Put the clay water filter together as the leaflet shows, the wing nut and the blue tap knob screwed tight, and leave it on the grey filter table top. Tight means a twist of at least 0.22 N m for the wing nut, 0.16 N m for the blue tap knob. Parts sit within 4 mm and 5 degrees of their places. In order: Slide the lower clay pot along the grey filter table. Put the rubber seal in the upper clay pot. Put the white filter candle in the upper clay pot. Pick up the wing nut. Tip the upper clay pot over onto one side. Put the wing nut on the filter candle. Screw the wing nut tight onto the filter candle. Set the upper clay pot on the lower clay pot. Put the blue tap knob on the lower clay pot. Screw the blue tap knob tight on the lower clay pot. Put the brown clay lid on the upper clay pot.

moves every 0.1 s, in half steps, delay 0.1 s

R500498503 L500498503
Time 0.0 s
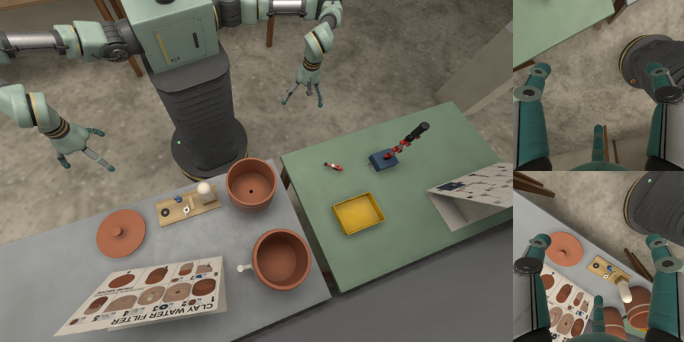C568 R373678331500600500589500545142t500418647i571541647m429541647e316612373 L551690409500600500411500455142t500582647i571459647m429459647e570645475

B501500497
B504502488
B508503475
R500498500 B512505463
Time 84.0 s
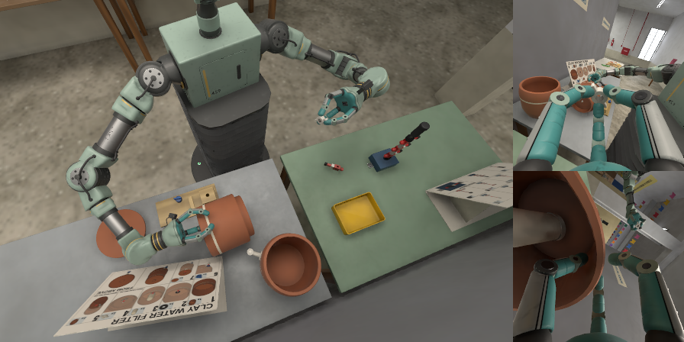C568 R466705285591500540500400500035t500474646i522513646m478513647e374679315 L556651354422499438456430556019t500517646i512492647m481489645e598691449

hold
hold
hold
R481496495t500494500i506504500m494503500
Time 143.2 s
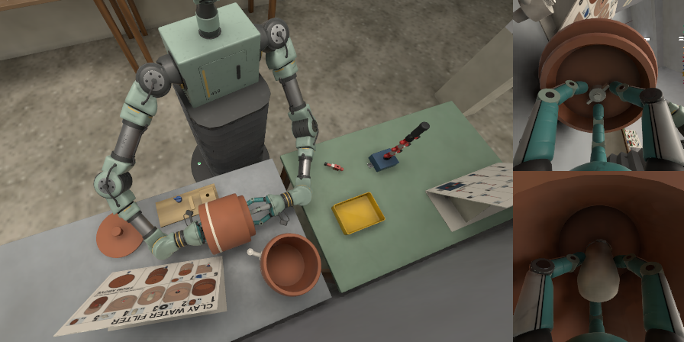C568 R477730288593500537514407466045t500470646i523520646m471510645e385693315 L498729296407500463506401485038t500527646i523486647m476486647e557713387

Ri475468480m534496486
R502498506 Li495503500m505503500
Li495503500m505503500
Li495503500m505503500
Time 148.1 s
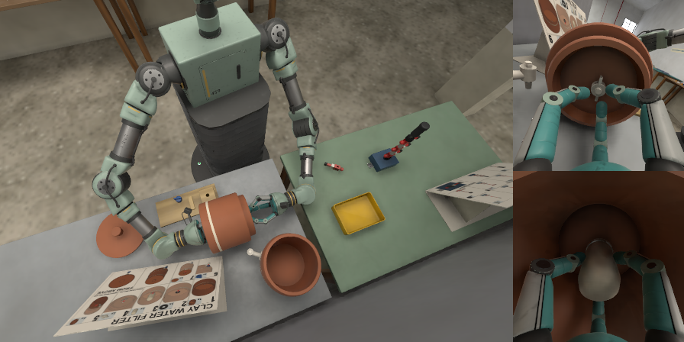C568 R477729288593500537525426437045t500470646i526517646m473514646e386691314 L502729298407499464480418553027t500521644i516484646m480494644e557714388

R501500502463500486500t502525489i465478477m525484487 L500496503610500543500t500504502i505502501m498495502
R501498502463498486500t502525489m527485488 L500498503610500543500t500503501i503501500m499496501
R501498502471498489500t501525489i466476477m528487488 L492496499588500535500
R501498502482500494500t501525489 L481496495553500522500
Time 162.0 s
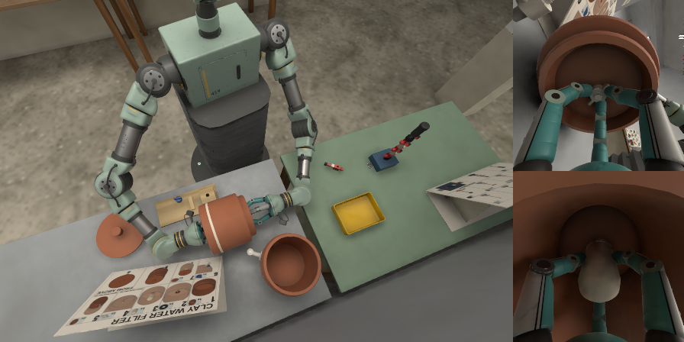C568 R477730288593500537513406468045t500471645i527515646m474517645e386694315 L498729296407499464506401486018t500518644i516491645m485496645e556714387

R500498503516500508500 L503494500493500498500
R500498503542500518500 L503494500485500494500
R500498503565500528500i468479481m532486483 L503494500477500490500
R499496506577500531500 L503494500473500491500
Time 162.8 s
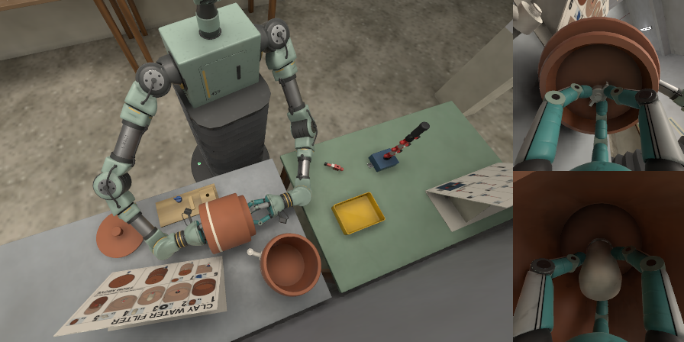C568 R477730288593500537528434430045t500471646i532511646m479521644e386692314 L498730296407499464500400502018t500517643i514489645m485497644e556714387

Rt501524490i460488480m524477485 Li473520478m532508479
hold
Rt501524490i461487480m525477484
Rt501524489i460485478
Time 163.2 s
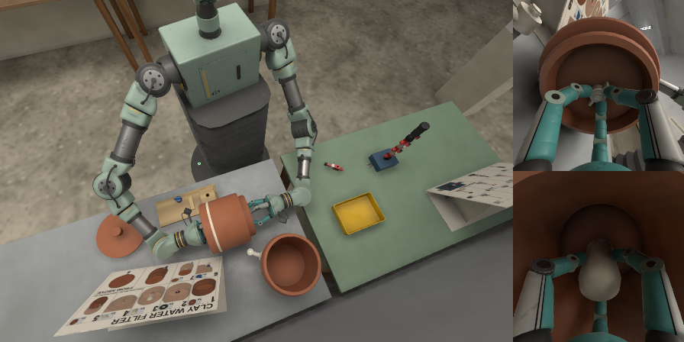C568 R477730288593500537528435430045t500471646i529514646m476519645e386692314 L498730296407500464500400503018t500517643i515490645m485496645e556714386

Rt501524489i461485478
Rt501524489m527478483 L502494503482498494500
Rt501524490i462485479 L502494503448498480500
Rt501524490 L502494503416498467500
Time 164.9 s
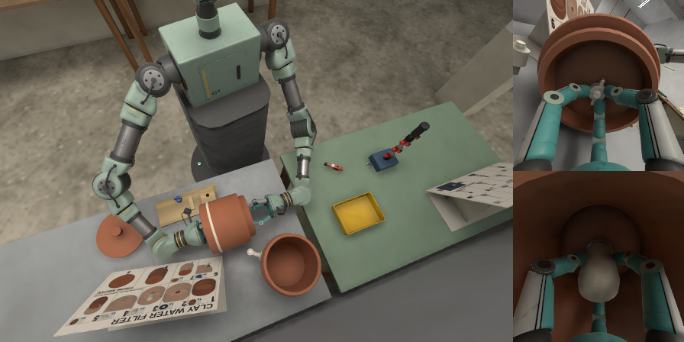C568 R477729288593500537528435430045t500471646i526516646m472517646e386691314 L498730296407500463486408536018t500517643i516487646m488495644e555715387

Rt501523489m530479482 L515492506t500503500i499497499m496502499
Rt501524489 L520494510t500504500i501499499m498502498
Rt501524489 L521498511504500502500t500501500
Rt501523489m531480482 L516500510533502513500i504500500m497498500
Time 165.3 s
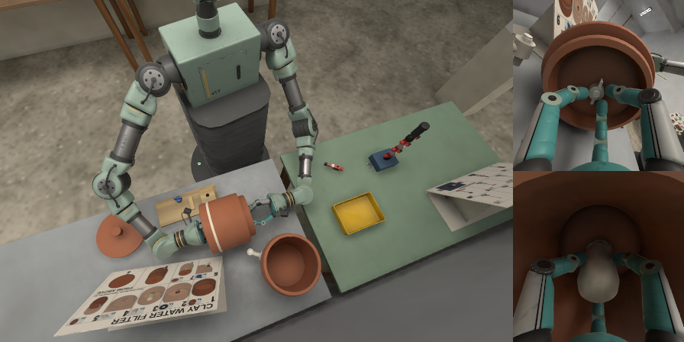C568 R477729288593500537528435429045t500471646i525517646m471516646e386691314 L500729297407500463489405529025t500521643i515483645m483497644e557714388

Rt501523489 L509500508567502527500t500502502i505502501m495493502
Rt501523490m532481482 L504498505594502538500t500505503i506502501m495492502
Rt501523490 L502498503605500543500t500505503i505503501m496493502
Rt501523490i466482479 L500496503607500543500t500504501m497495501
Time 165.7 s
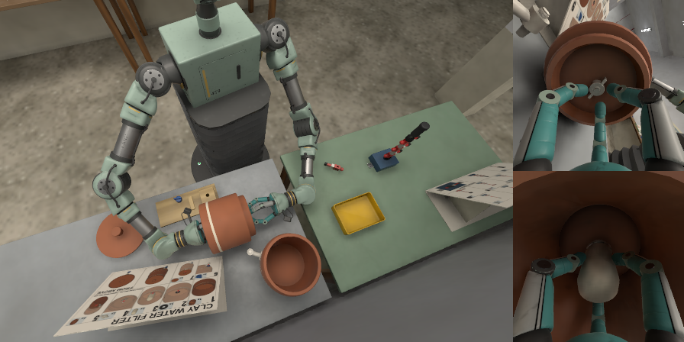C568 R477729288593500537528435429045t500471646i525517646m471516646e386691314 L502729298407499464504400492032t500524645i520485646m479491645e558713388

Rt501523490 L500496503605500540500t500502501
L489496499577500531500i501500500
L479496493i501500500
L475498494515500506500
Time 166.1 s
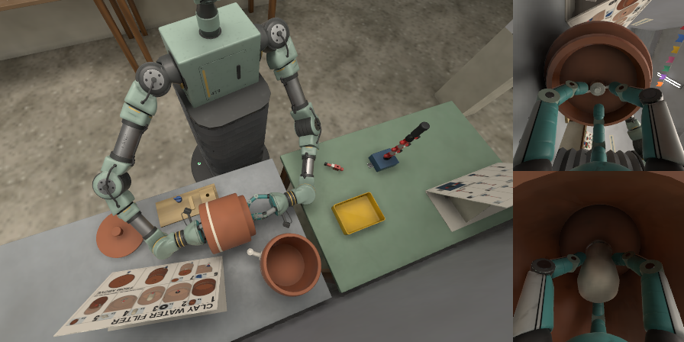C568 R477729288593500537528435429045t500471646i525517646m471516646e386691314 L501729297407499463524422442037t500526647i522486646m477487646e560712388

L481498495
L487498500t500501500
hold
Rt501523490m533482482
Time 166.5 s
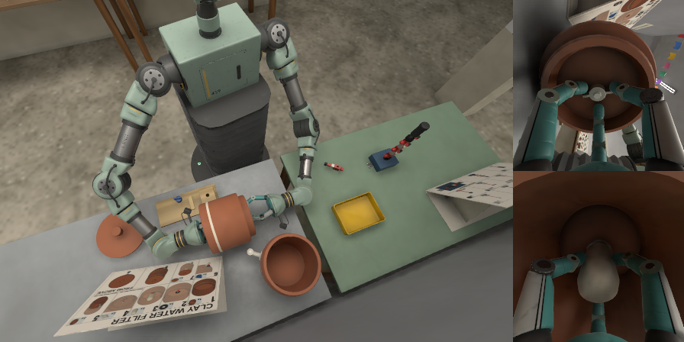C568 R477729288593500537528435429045t500471646i525516646m471516646e386691314 L499729296407499463525425439039t500528647i523486646m476487646e558712386

hold
Rt501523490i467481480 Li496503500m503501501
Lt500499500
Lm504502500
Li496502500m505502500
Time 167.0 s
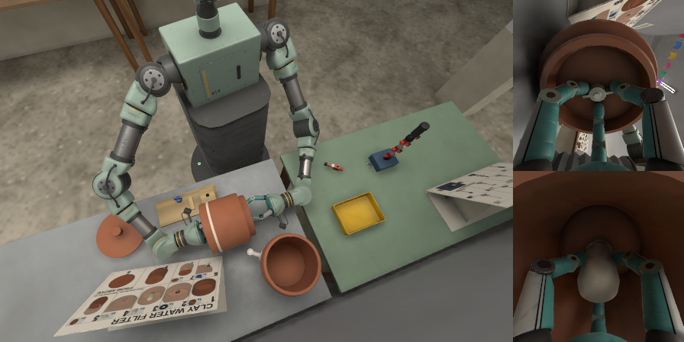C568 R477729288593500537528435429045t500471646i525516646m472516646e386691314 L498729296407499463525425439036t500529647i521488647m478488647e558712386

Li496502500m505502500
Li496502500m504502500
Li501500500m504502500
Lm504503500
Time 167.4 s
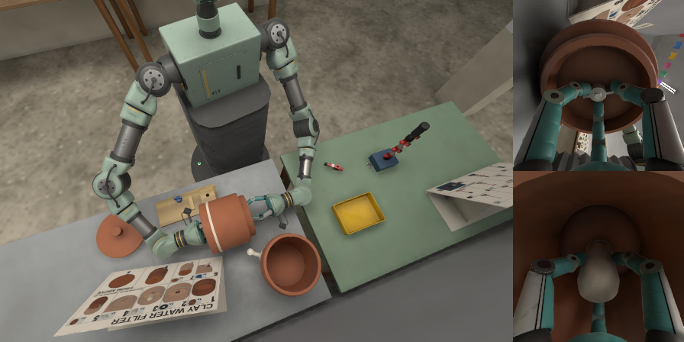C568 R477729288593500537528435429045t500471646i525516646m472516646e386691314 L498729296407500463524425439031t500529647i518489647m483490647e558712386

Lm504502500
Lm504502500
Lt500494498i493504497m505503497
Lt500483493i481511490m517510489
Rt501523490m533483482 Lt500474488i471517481m527516480
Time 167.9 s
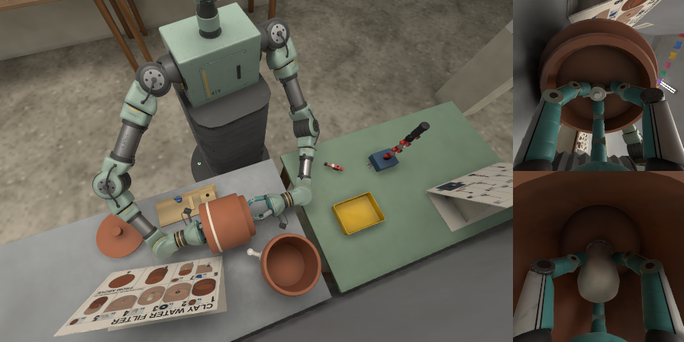C568 R477729288593500537528435429045t500471646i525516646m472516646e386691314 L498729296407500463524425439028t500529647i518490646m486492647e558712386

Lt500471486i469518478m530517476
Rt501523490i467482481 Lt500476488
hold
hold
Lt500481490m529517477
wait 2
Rt501527487i462479474m537480477 L500490503486500495500t500477487i468516474m533519472
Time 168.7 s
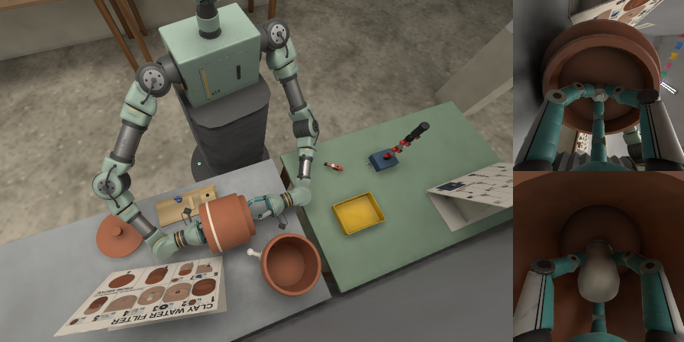C568 R477729288593500537528435429045t500471646i526516646m472517646e386691314 L498730296407500463524425439018t500520644i515493645m487492645e557712386

Rt501530485i459478471m540478474 L500490503475500491500t500475485i466518471m536521468
Ri458478470m540478473 L501490504467500487500t500474484i465518470m536521467
Rt501531484 L501490504465500487500i466519470m537521466
Rt501531484i459479471m540477472 L500490503463500488500
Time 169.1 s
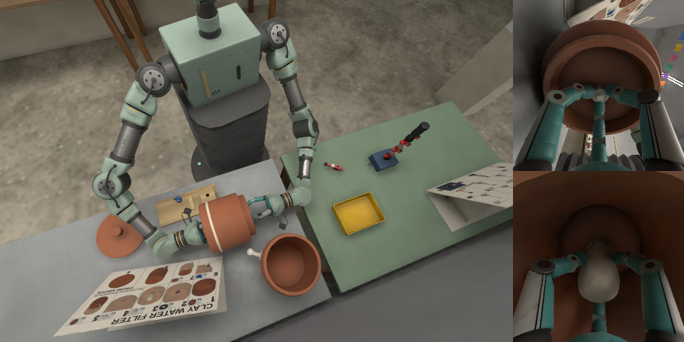C568 R477730288593500537528435429045t500471646i526515646m473517645e386691314 L498730296407500464520417448018t500520644i513492644m486493645e557712386

L500490503466500489500
L500490503474500493500t500475485i470522471m540519466
L500488503483498495500
Li473524472m542518465
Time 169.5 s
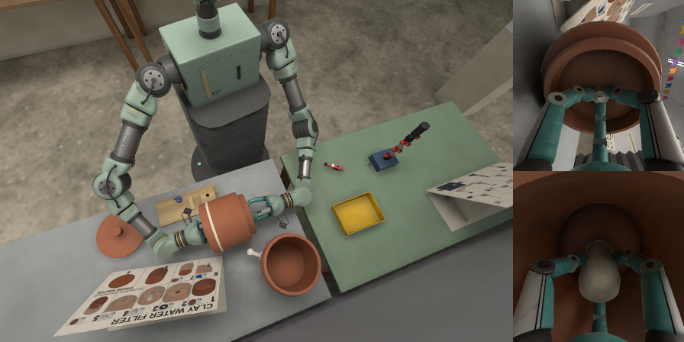C568 R477730288593500538529435430045t500471646i527515646m474518645e386691314 L498730296407500464515409462018t500519643i509490644m483494646e557713386

hold
Rt501531484i457480471m538475472
Li473525472m543517465
L500490503485498494500
L500490503465498487500
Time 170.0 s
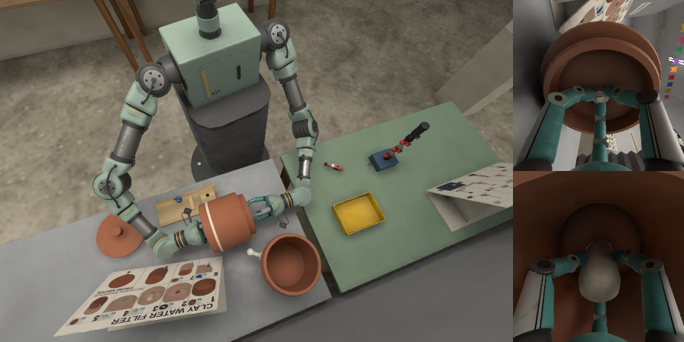C568 R477730288593500538529435430045t500471646i527515646m475518645e386691314 L498730296407500464515408463018t500518643i510490644m483494646e557713386

Rt501531484i456481471m537474472 L500490503456498483500t499477486i474526472m543516465
L500492503465498487500
Rt501531484i454484471m535472473 L500492503504498502500t499477486i477528473m546515464
L500492503554500524500
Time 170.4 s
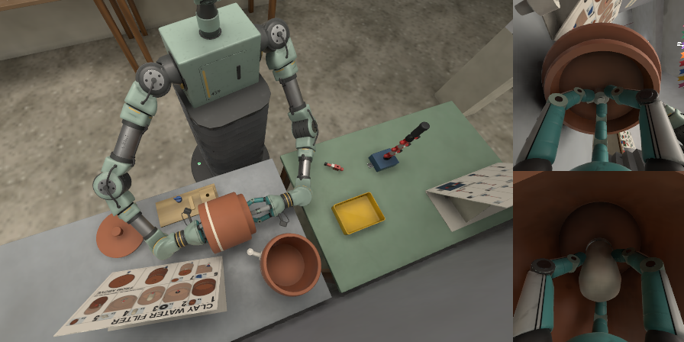C568 R477730289592500538529434430045t500471646i529513646m477519645e386691314 L498730296407500464508402480019t500518643i507489644m480495646e557713386

L500492503576500532500t499488494i486515488m527510485
L501492504557498524500t500501500i499499500m499502501
Rt501530485i454483470m536471472 L501492504526498510500t500502500i497498499m496501500
Rt501530485i455481470 Lt500503500i497498499m495501500
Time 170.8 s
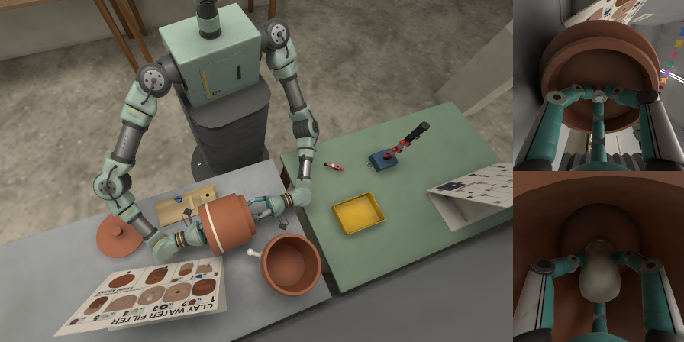C568 R477730288593500538528434430045t500472645i526516646m474518646e386691314 L498729296407500464521417448021t500518643i513489645m483490647e557712386

Rt501530485 Lt500504500i498499498m495501499
Rt501530485i457480470 Lt500509502i506497499m491497500
Rt501530485m539473471 Lt500513503i510499500m493495501
Rt501530485 Lt500514503i512498500m496495500
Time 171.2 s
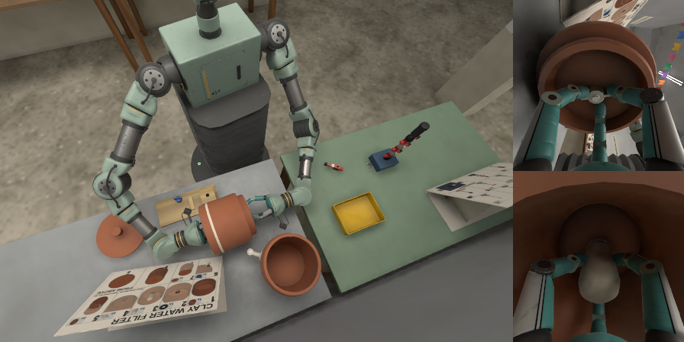C568 R477730288593500537528435430045t500472645i524518646m472516646e386691314 L498728296407499463522418447034t500525644i517484645m476490646e558712386

Rt501529485i458479470m540474471 Lt500506502i511499501m499496500
Lt500500501i509500501m500497500
Lt500499500i502502500m502500499
Lt500492498i489507497m512506496
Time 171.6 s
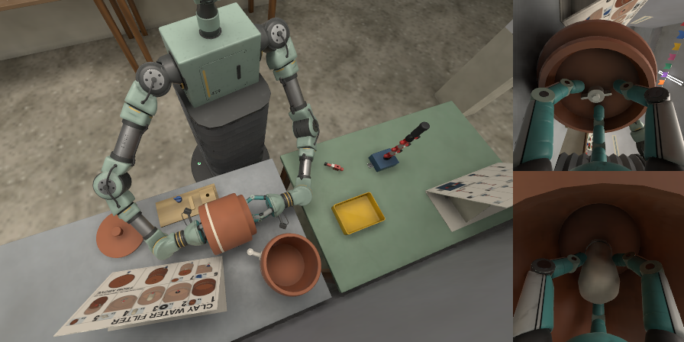C568 R477729288593500537528435430045t500472645i524518646m471516646e386691314 L498729296407499463522418447048t500533647i529484646m474485646e558712386

Rt501529485i459478470m541475470 L502502503t500484494i478512491m521512490
L508500507t500480492i474514487m524514487
L517498509t500504502i507496503m491494503
L530496515t500508504i511493505m488492505
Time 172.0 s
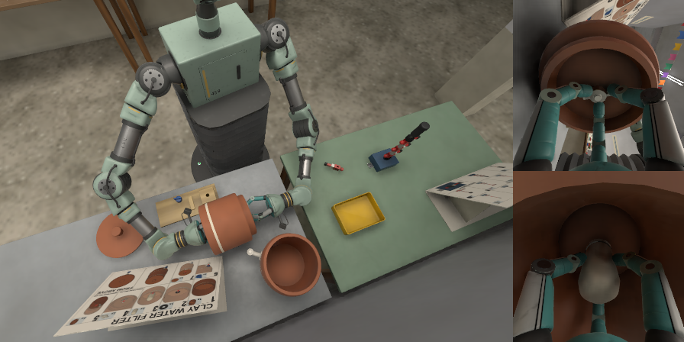C568 R477730288593500537528435430045t500472645i524518646m471516646e386691314 L498729296407500463521418447023t500522643i516492642m483492643e557712386

L544494521t500511505i514491506m486491505
L558498526t500505502i507495503m493496502
Rt501529485i459477470m541476470 L559498527t500501500i501499500m499500500
L554496524t500498499i498501499m502501499
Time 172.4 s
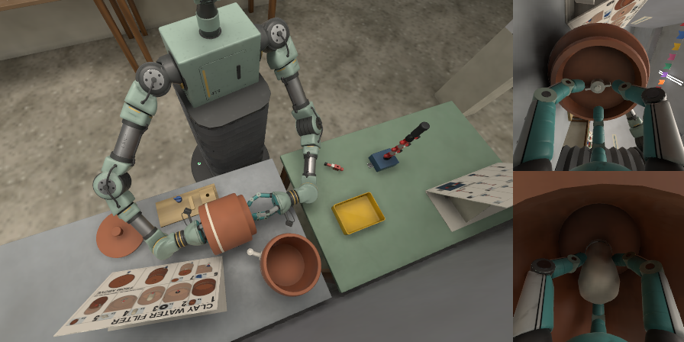C568 R477729288593500537528435430045t500472645i524518646m471516646e386691314 L506729299407499463521418447049t500532648i528484648m472484647e561712389

L536496517
hold
hold
Rt501529486i460477471m542477470
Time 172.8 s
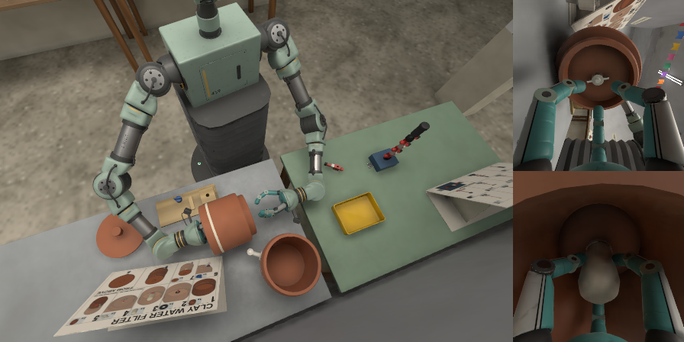C568 R477729288593500537528435430045t500472645i524517646m471516646e386691314 L512729301407499463521418447045t500530647i526485647m473485647e565711391

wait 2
R500488503 L501496504
R500474503
R500456503
R498436501 Lt500496500i496502500m503502500
